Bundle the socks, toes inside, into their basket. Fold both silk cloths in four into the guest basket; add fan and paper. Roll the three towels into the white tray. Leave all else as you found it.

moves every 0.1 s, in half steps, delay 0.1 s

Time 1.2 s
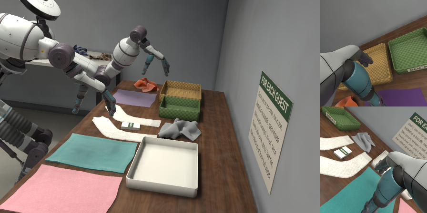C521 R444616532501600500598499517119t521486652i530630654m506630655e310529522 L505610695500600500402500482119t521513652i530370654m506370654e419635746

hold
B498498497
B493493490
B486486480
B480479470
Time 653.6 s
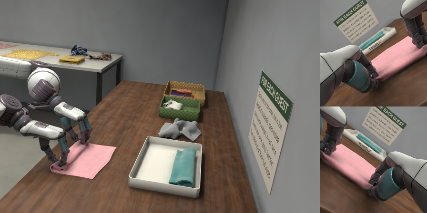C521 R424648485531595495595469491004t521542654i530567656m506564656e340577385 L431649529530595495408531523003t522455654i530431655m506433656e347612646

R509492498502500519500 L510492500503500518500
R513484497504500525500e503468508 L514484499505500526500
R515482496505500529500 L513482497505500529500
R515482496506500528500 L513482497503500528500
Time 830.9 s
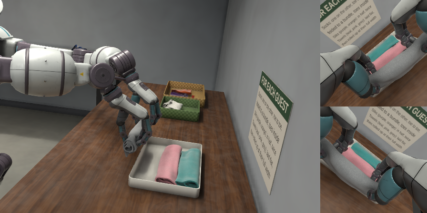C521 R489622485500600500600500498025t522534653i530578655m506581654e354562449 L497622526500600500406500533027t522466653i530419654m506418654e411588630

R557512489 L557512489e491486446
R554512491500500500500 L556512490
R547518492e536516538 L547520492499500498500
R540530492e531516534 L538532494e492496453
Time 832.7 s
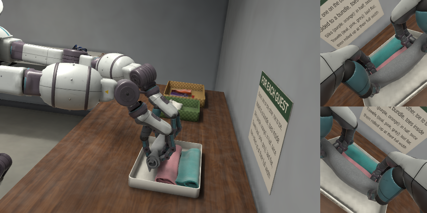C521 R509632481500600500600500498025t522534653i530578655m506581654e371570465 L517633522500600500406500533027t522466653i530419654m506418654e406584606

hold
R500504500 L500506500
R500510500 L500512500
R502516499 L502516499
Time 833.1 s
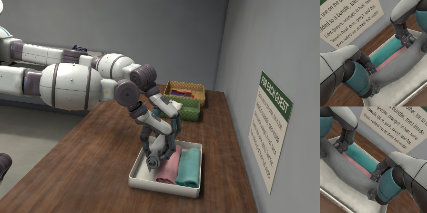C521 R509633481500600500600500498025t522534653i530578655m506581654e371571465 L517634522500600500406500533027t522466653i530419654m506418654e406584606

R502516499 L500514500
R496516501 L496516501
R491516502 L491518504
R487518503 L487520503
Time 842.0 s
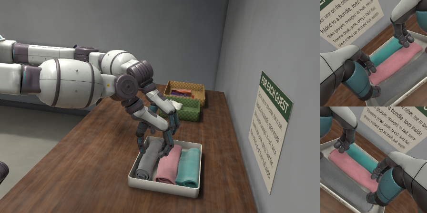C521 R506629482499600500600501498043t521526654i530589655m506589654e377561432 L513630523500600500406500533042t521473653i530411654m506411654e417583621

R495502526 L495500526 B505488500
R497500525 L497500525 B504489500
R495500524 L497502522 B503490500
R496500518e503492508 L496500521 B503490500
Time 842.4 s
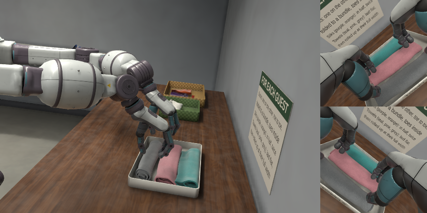C521 R506630482499600500600501498043t521526654i530589655m506589654e379561428 L514631523500600500406499533042t521473653i530411654m506411654e418583622

R497500515 L495498516 B503491500
R498500514 L497498512 B503493500
R497502512 L499502511 B502495500
R499500511 L500500510 B502496500
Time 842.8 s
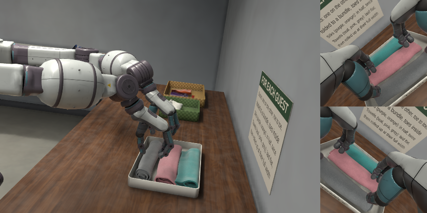C521 R506630481499600500600501498043t521526654i530589655m506589654e380560426 L514630522500600500406499533042t521473653i530411654m506411654e418584621

L499500508 B501497500
R500498503
hold
hold
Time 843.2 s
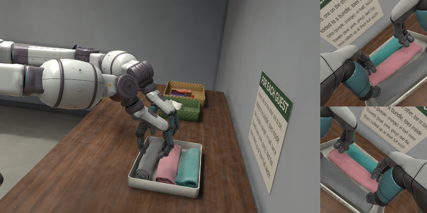C521 R506630482499600500600501498043t521526654i530589655m506589654e381560426 L514630522499600500406499533042t521473653i530411654m506411654e418584621

hold
hold
hold
R519502495500500497500t500503500i500498500m500498500 L519500495500500497500t500498500m500502500
R541502491499500496500t500505499i500497500m500499500 L541502491499500496500i500499500m499500500
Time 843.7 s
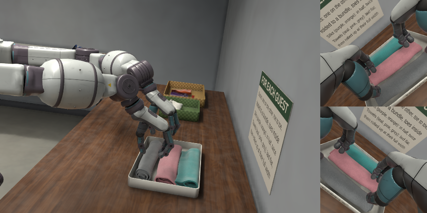C521 R506629482499600500600501498043t521526654i530589655m506589654e381560426 L514630522500600500406499533042t521473653i530411654m506411654e418584620

R553504490499500496500t500502499i500498500 L553504487499500496500t500494500i500502500m500501500
R553506487498500494500m500499500 L554506489498500494500t500499500m500501500
R550504487498500494500t500499500e522510531 L553502490500500493500t500498500i500501500
R550504487500502493500 L551502491500500493500t500494499i500503500m500504500
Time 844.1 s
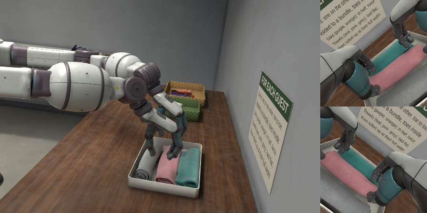C521 R517631479502600499600498498038t521529653i530587655m506588654e386564432 L524631520503600499406503533037t522470653i530412654m506412654e419585611

R556508490498502491500 L554508489498500491500t500501500i500501500m500501500
R559524488498500491500 L559524488498500491500
R563530490498500491500 L563532487498500491500
R559530488498500491500 L558530491498500491500m500499500e501508442
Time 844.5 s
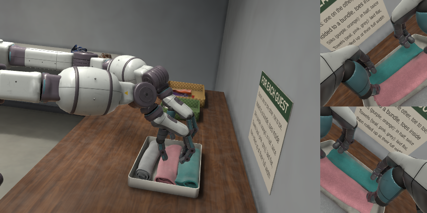C521 R527632477506600499600493497038t521529653i530587655m506587654e390568438 L534633518506600499406506533035t521469653i530414654m506414654e420586603

R536520495 L538518494500500493500
R513506497
hold
hold
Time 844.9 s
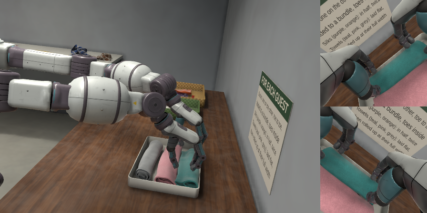C521 R535636476510600498599490497038t521529653i530587655m506587654e394574445 L542637516510600498406510533037t521471653i530413654m506413654e420587594

hold
hold
R503502500 L503502500
R502502503 L504502502
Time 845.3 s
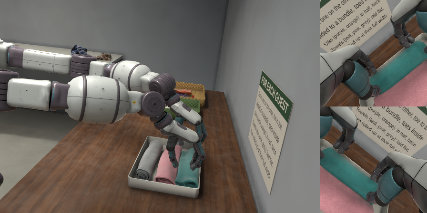C521 R535636476510599498599490497038t521529653i530587655m506587654e394574445 L542637516510599498406510533037t521471653i530413654m506413654e420587594

hold
hold
hold
R500510497t500502500i500498500m500498500 L500510500t500498500i500501500m500502500
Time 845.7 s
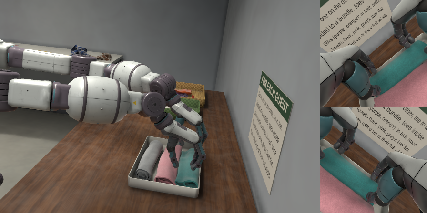C521 R535637476510599498599490497038t521529653i530587655m506587654e394574445 L543637517510599498406510533037t521471653i530413654m506413654e420588593

R500520497499500498500m500499500e500502500 L499520498500500497500t500499500i500499500m500501500
R502530499500500497500t500507499i500495499m500498500 L500528497t500495500i500502500m500502500
R501528502500500497500t500501500i500499500 L502528499t500499500
R500528500t500503500i500497500 L503528500499500498500t500498500i500501500
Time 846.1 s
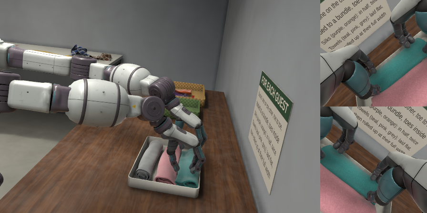C521 R535641476512599498599488497031t522533653i530583654m506585654e394575445 L543642516511599498406511533033t521468653i530415654m506415654e419590593

R499526498t500498500i500502500 L500526500t500494499i500504500m500503500
R500526500t500499500i500501500 L500524500t500501500i500498500m500499500
R500524500 L500522500i500500501m500499500
R500514500 L500516500m500499500
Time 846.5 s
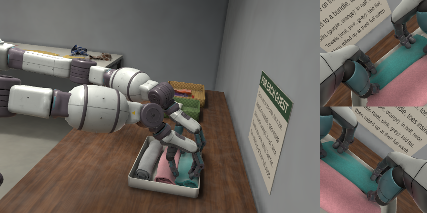C521 R535646476512599498599488497032t521532653i530584654m506585654e394578445 L543646516512599498407512533031t521467653i530415654m506416654e419593594

hold
Ri500501500
hold
Ri500499500m500499500 Lt500499501i500503500m500501501
Rt500503500i500496500m500495500 Lt500496501i500506500m500504501
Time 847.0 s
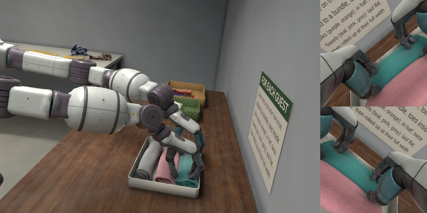C521 R535647476512599498599488497032t521532653i530584654m506585654e394578445 L543647516513599497407513533032t521468653i530416655m506416654e419593594

R503506500 L503508500t500495500i500506499m500504500
Rt500503500i500496500m500495500 Lt500494500i500507500m500505500
Rt500503500i500495500m500495500 Lt500494500i500506500m500506500
Rm500495500 Lt500495500i500505500
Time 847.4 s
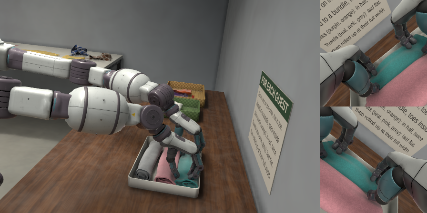C521 R536647476512599498599488497025t522535653i530580655m506580654e394579445 L543647516513599498407513533020t521463654i530423655m506421655e419593594

Rt500503500i500495500m500495500 Lt500495500i500507500m500505500
Rt500503500i500495500m500495500 Lt500494500i500507500m500506500
Rt500503500i500495500m500495500 Lt500494500i500507500m500506500
Rt499503501i500494500m500495500 Lt500494499i500509499m500506499
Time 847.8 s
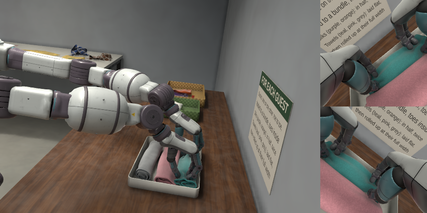C521 R535647476512599498599488497016t522538653i530575655m506575655e394579445 L543647516513599497407513533009t522458654i530429656m506427655e419593593

Rt499503501i500494500m500494500 Lt500493499i500509499m500507499
Rt500504500i500494499m500494499 Lt500493499i500509498m500507499
R500506497t500506499i500493499m500494499 Lt499498499i500504498
Rt500507499i500493499m500494499 Lm500507499
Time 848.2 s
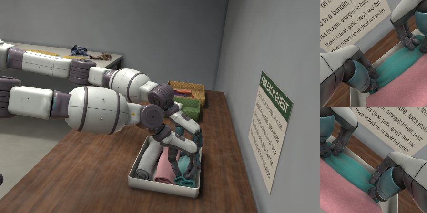C521 R535646476512599498599488497008t522541654i530569655m506569655e394579445 L543647516513599497407513533003t522456654i530434656m506432655e419593593

Lt500494499i500505499m500502499
Rt500505500i500494500m500495500 Lt500488497i499509498m500503498
Rt500501500i500499500m500495500 Lt501484495i499511496m500504497
Ri500499499m500494499 Lt501482494i499512495m500506497
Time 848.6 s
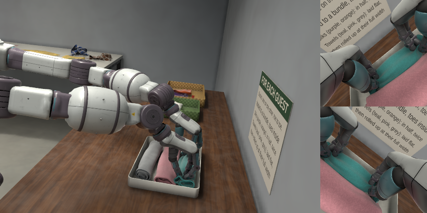C521 R535646476512599498599488497003t522543654i530566656m506565655e394579445 L543647516513599497407513533001t522456654i530435656m506433655e419593593

Rt500508498i500494498m500497499
Rt500514496i500492497m500497497
Rt501519494i499490496m500496497 Lm501504498
Rt501519494
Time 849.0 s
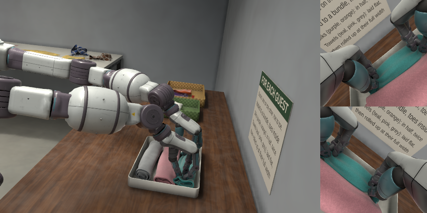C521 R535646476512599498599488497000t522542654i530562654m506563654e394579445 L543647516512599497407513534000t522455654i530435655m506434654e419593593

hold
hold
R503506498 L503506500
hold
hold
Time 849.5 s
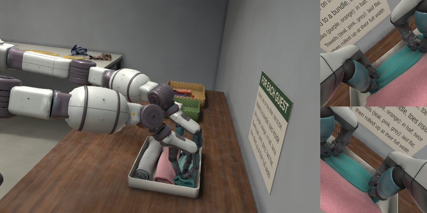C521 R536646476512599498599488497000t521542654i529562654m506562654e394579446 L543647516512599498407513533000t522455654i530435655m506435654e419593593

R503506498 L504506502
R505506496
L504508499
hold
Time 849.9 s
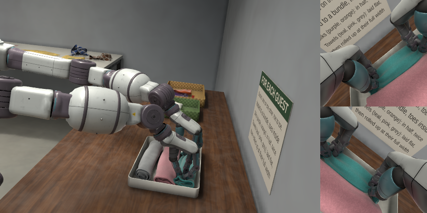C521 R536646476512599498599488497000t521542654i529562654m506562654e394579446 L544647516512599498407513534000t522455654i530435655m506435654e419593592

L503506500
hold
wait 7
R504498495 L503498500
R505490496 L503488500
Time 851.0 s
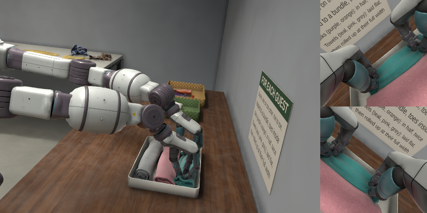C521 R536646476512599498599488497000t521542654i529562654m506562654e394579446 L544647516512599498407512533000t522455654i530435655m506435654e419593592

R505482496 L504482499
R503478498 L503478500
R502472499499500498500e499482498 L502474499
R500470500e496474498 L500468500500500497500
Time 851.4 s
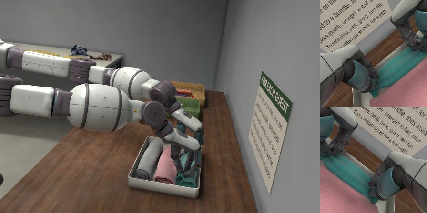C521 R537643475512599498599488497000t521542654i529562654m506561653e395578447 L545643516512599498407512533000t522455654i530435655m506435654e419592592

R500468500500500497500e495478494 L500468500
R500470500500500497500 L501470502500500497500
R502468499 L500472500
R502468499499500498500 L500470500499500498500
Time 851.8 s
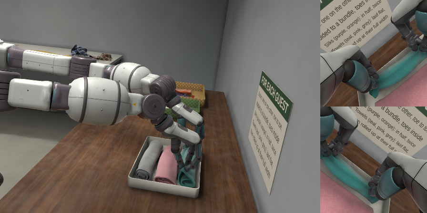C521 R537636475514599498599486497000t521542654i529562654m506561653e394573446 L545636516514599498407514533000t522455654i530435655m506435654e420588593

R500470500499500498500 L500468500499500498500e500478507
R498470501500500497500 L501468502500500497500
R497468500499500496500 L498466501499500496500
R497466500499500496500 L498466501499500496500
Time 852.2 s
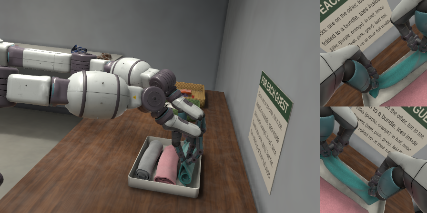C521 R537630475515599498599485497000t521542654i529562654m506561653e393571445 L545630516515599497407515533000t522454654i530435655m506435654e420585594

R497464500499500496500 L498464501499500496500
R498464501499500496500 L497462500499500496500
R499464498499500496500e492476493 L496464501499500496500
R497464500499500496500 L497466500499500496500
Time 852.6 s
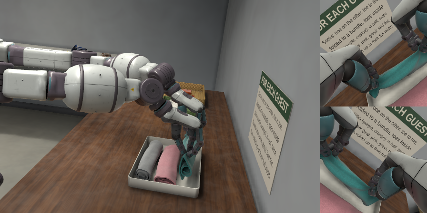C521 R537622475519598497598481497000t521542654i529562654m506561653e391566442 L544622516519598497408519533000t522454654i530435655m506435654e420582598

R498476501 L500478503
R498494501
hold
L502502499
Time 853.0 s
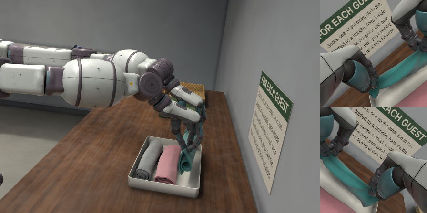C521 R536619476520598496598480497000t521542654i529562654m506561653e391564442 L544619516520598496408520533000t522454654i530435655m506435654e420581599

hold
hold
L497498500
R497496500 L497496500
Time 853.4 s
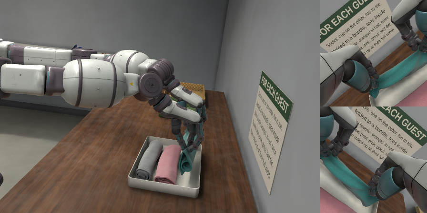C521 R536619475520598496598480497000t521542654i529562654m506561653e391564442 L544619516520598496408520533000t522454654i530435655m506435654e420581599

hold
hold
hold
hold
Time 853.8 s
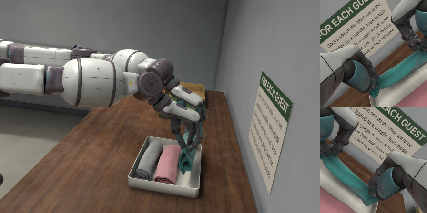C521 R536618475520598496598480497000t521542654i529562654m506561653e391564441 L544619516520598496408520533000t522454654i530435655m506435654e420580599

L500500500
hold
hold
hold
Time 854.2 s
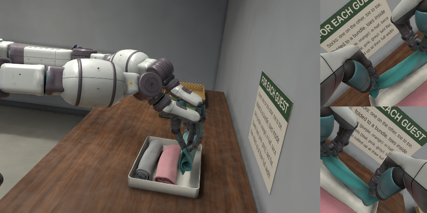C521 R536618475520598496598480497000t521542654i529562654m506561653e391564441 L544619516520598496408520533000t522454654i530435655m506435654e420580599

hold
R487480503 L487480503
R474462505 L472462506
R464446505 L463446508
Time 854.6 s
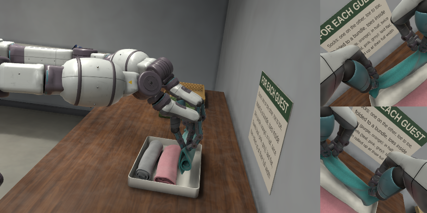C521 R534615476520598496598480497000t521542654i529562654m506561653e389561439 L542616516520598496408520533000t522454654i530435655m506435654e420579602

R460450508e475462471 L460450508e498474540
R453466508e470464465 L453468508e496478548
R444486510e467470457 L446484511e493488560
R439494509e465476454 L440494513e491496564
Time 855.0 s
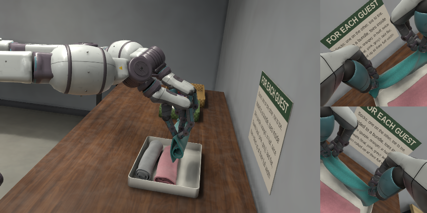C521 R526608477521598496598479497000t521542654i529562654m506561653e385556434 L533608518521598496408521533000t522454654i530435655m506435654e419575609

R436492511e464478457 L436494511e489498561
R436490511e466480458 L434494513e491496554
R436492511e465482461 L436492511e489496551
R437500510e466486463 L439500512e489500549
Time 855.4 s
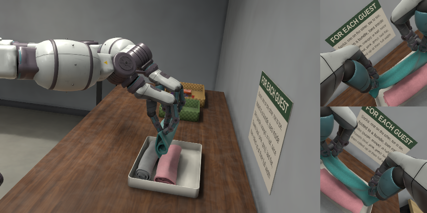C521 R513606480521598496598479497000t521542654i529562654m506561653e377551425 L521607520521598496408521533000t522454654i530435655m506435654e417575622

R440506511500500500500e469490466 L440504511e490502543
R440506511e469492466 L440508511500500500500e488502544
R440506511e471496469 L440506511
R440506511e470494470 L440506513
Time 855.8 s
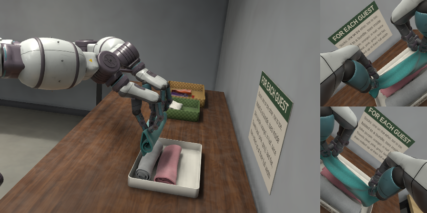C521 R501607482522598496598478497000t521542654i529562654m506561653e371549417 L508607523522597496408522533000t522454654i530435655m506435654e415575632

R440508511500500500500e471496472 L439508512
R440506511e472496473 L440508511
R440508511e472498473 L440510511500502500500
R442520509500498500500e477504477 L442520509
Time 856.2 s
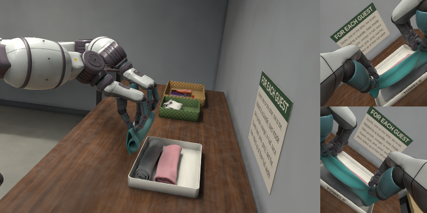C521 R487608485523597496597477497000t521543654i529562654m506561653e363548410 L494609525523597496408523533000t522454654i530435655m506435654e412576642

R444534510e480512477 L446536511502500499500
R446544511499500498500e484518479 L447544510
R450544508e485518481 L452544509500500500500
R466528506e491512489 L466526506
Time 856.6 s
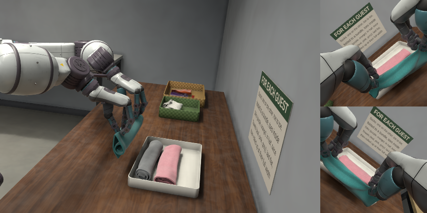C521 R476616487524597496597476497000t521543654i529562654m506561653e359551405 L483616527524597496409524533000t522454654i530434655m506435654e409579648

Re498504497
hold
hold
hold
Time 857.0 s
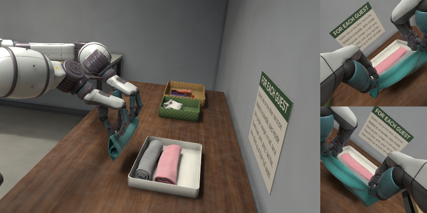C521 R474617487524597496597476498000t521543654i529562654m506561653e359551405 L481617528524597495409524533000t522454654i530434655m506435654e409580649

hold
R500500500 L501500502
L501502502
R502502499
hold
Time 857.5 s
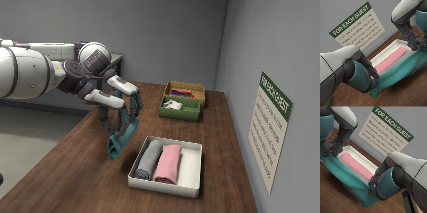C521 R474617487524597496597476498000t521543654i529562654m506561653e359552405 L482618528523597496409524533000t522454654i530434655m506435654e409580649

hold
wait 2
R498514501 L500514500
R497528500 L498528501
R497540500e504514499 L498540501
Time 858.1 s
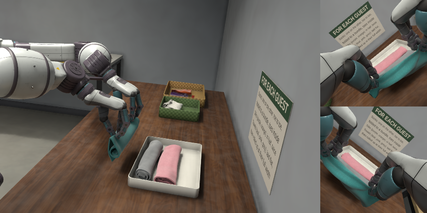C521 R474618487524597496597476498000t521543654i529562654m506561653e359552405 L482618528524597495409524533000t522454654i530434655m506435654e409581649

R497538500 L498536501
R498536501 L497538500
R496534501 L496534501
R488532501 L488532501
